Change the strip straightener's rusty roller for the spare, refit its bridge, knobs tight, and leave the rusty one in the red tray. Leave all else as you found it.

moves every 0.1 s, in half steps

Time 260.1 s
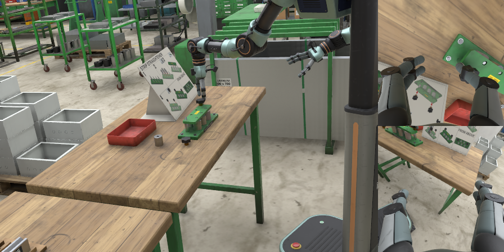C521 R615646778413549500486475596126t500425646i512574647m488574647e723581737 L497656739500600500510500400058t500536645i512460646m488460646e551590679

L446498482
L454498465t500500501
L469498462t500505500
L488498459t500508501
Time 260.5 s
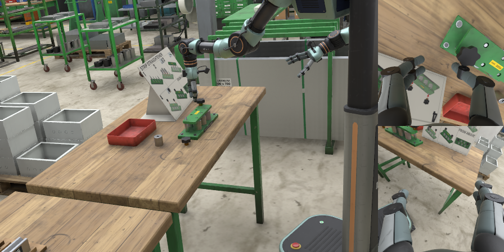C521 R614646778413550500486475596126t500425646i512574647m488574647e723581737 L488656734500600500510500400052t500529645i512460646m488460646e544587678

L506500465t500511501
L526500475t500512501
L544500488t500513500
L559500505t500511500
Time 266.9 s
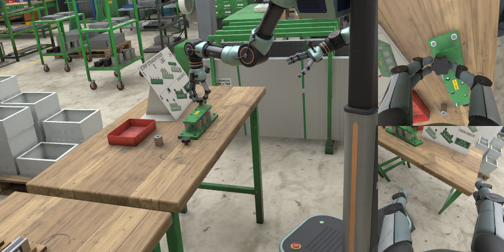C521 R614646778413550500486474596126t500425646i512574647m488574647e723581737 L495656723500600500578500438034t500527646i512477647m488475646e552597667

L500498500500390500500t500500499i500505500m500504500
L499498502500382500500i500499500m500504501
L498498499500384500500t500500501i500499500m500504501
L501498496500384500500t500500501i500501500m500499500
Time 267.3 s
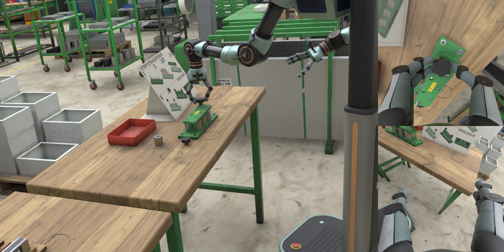C521 R614646778413550500486475596126t500425646i512574647m488574647e723581737 L494655723500600500599500515034t500529646i512478647m488477647e552596668

L502498494500384500500t500495499i500506499m500504498
L502496497500384500500t500488496i500510497m500508496
L501494498500382500500t500485495i500512496m500511496
L501492498500384500500m500510497
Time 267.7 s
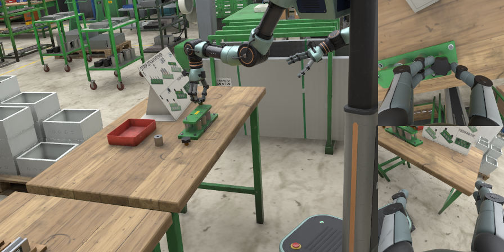C521 R614646778413550500486475596126t500425646i512574647m488574647e723581737 L495655723500600500556500583030t500526645i512480646m488479646e552596667

L501490498500382500500m500510497
L500490500499384502500i500512496
L500488500499382502500
L500486500502392501500
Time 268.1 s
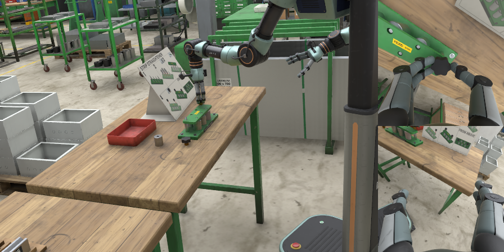C521 R614646778413550500486475596126t500425646i512574647m488574647e723581737 L495655723500600499476501597030t500526645i512480647m488479646e552597667

L500488500502428501500
hold
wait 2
L500492500t500494498i500506498m500506498
L500494500t500501500i500501500m500501500
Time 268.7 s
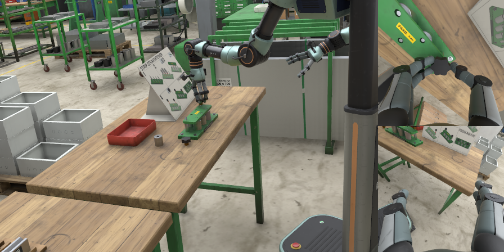C521 R614646778413550500486474596126t500425646i512574647m488574647e724581737 L495655723500600500457500590030t500526645i512479647m488478646e552597667

L500496500t500502500i500499500m500499500
L501500498t500503500i500498500m500498500
L501504498t500504500i500497499m500497499
L501508498500502500500t500506500i500491499m500493499
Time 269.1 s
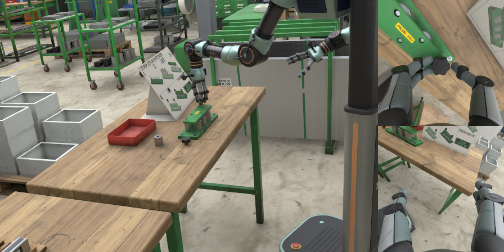C521 R614646778413550500486474596126t500425646i512574647m488574647e723581737 L495655723500600500457500590037t500530645i512476647m488474646e552596667

L501506498500520500500t500503500i500490499m500492500
L502502494498544499500t500502500
L502500494498574499500i500497500m500498500
L501498496500600500500i500500501
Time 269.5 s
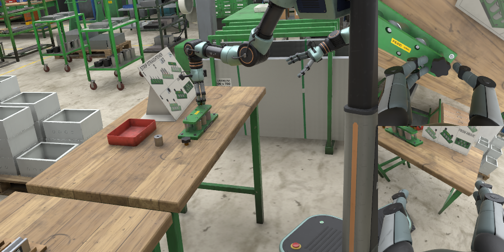C521 R614646778413550500486475596126t500425646i512574647m488574647e723581737 L495656723500600500493500600047t500532645i512467646m488468646e552596667

L501498498501614498500i500501500
L501498498501620498500
L500500497502620501500i500501500
L501500496502620501500
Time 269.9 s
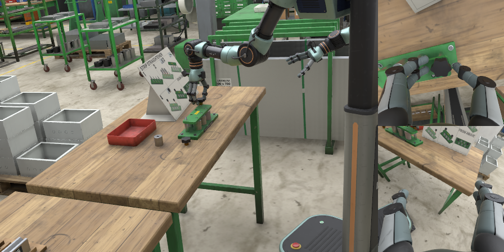C521 R614646778413550500486475596126t500425646i512574647m488574647e723581737 L495656723500600500571500571047t500532645i512468647m488468646e552596667

L502498497500620500500
L501496498500622500500
L501498498500620500500
L500498497500618500500
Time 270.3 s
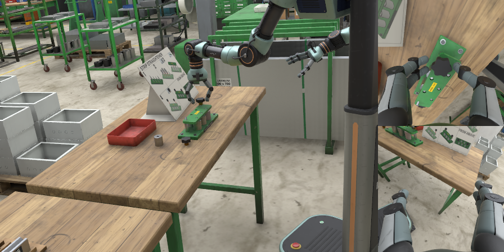C521 R614646778413550500486475596126t500425646i512574647m488574647e723581737 L495656723500600500600500492047t500532645i512468647m488468646e552596667

L501498498501620498500
L501498498501620498500
L500498497500620500500
L500500497500622500500
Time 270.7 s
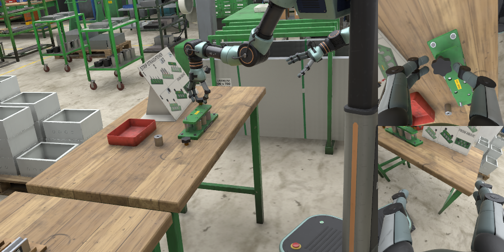C521 R614646778413550500486475596126t500425646i512574647m488574647e723581737 L495656723500600500560500420047t500532645i512468647m488468646e552596667

L501498498500620500500
L501498498502622501500
L500498497502618501500
L501500496500614500500
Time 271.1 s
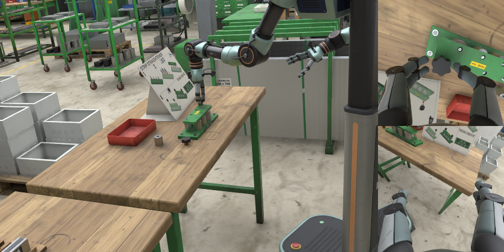C521 R614646778413550500486475596126t500425646i512574647m488574647e723581737 L495656723500600500478500402047t500532645i512468647m488468646e552597667

L500498497500590500500
L501498498500562500500
L501498498500534500500
L501498498
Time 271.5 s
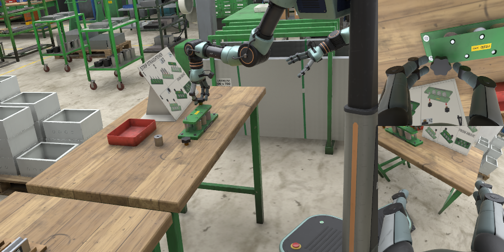C521 R614646778413550500486475596126t500425646i512574647m488574647e723581737 L495656723500600500443500418047t500532645i512468647m488468646e552597667

hold
hold
L501498498500486500500t500496501i500505500m500504501
L501498498500474500500
L500498497500466500500t500495500i500505500m500504500
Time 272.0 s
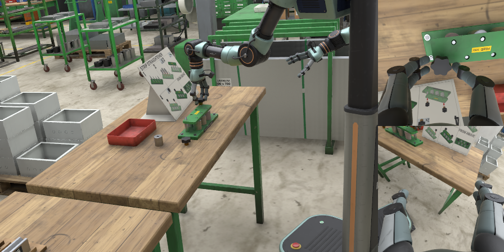C521 R614646778413550500486475596126t500425646i512574647m488574647e723581737 L495656723500600500450500413041t500530646i512472647m488471647e552596667

L500498497500466500500t500494500i500505500m500505500
L500498497500466500500t500494500i500505500m500506500
L501498498500466500500t500499500i500505500
L501498498500466500500i500501500m500505500
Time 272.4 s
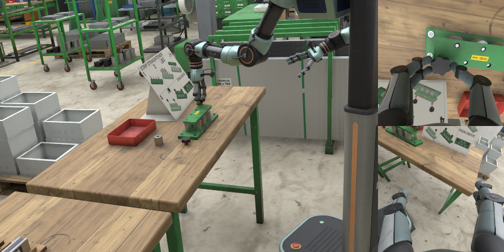C521 R614646778413550500486474596126t500425646i512574647m488574647e723581737 L494656723500600500470500405034t500526646i512475647m488476647e552596667

L501498498500466500500m500506500
L501498498500466500500t500498499i500501499m500501499
L500500497500462500500t500488497i500509498m500507498
L501500496500436500500t500480494i500514496m500512496
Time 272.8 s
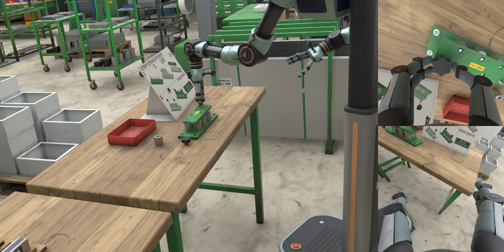C521 R614646778413550500486475596126t500425646i512574647m488574647e723581737 L495656723500600499498499400031t500526646i512477646m488478647e552596668

L502498497502408501500t500480493i500514496m500513496
L501498498502392501500i500515495m500514495
L501498498500386500500t500480493i500516495m500515495
L500498500500386500500t500478491i500518494m500517494
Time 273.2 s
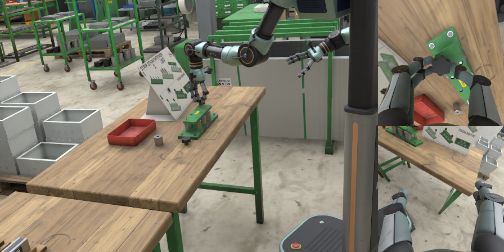C521 R614646778413550500486474596126t500425646i512574647m488574647e723581737 L495656723500600500564500423029t500524645i512477646m488479646e552597667

L500498500500384500500t500475490i500520493m500519493
L500498500500384500500t500474489i500521493
L500498500500386500500
L500498500502388501500
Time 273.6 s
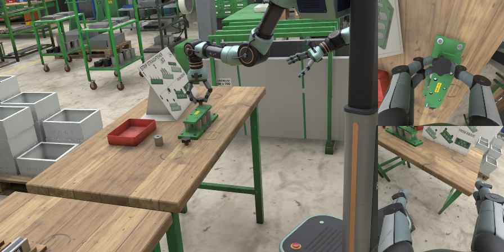C521 R614646778413550500486474596126t500425646i512574647m488574647e723581737 L495656723501600499600499494028t500524645i512478646m488480646e552596667

L500498500500386503500
L499496502500384500500
L499496502500386500500
L497494500502386501500
